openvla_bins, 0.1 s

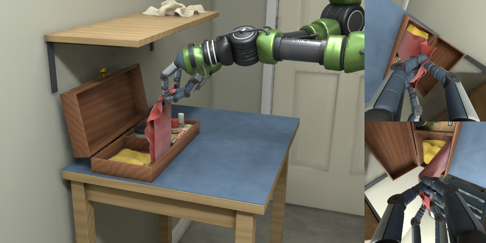R -9 -93 1264, -69 72 9, 72 69 -4, 0, tips 0 -6 145, 12 2 147, -12 4 147. L -37 -72 1186, -59 65 48, -81 -49 -33, 0, tips 0 4 145, 12 -4 147, -12 -8 148. Base. Camera 559, 0 -94 -33

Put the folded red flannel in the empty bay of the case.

125 130 130 129 128 129 0 128 128 128 128 128 128 128 128 128 124 131 130 129 127 129 0 128 128 128 128 128 128 128 128 128 128 128 128
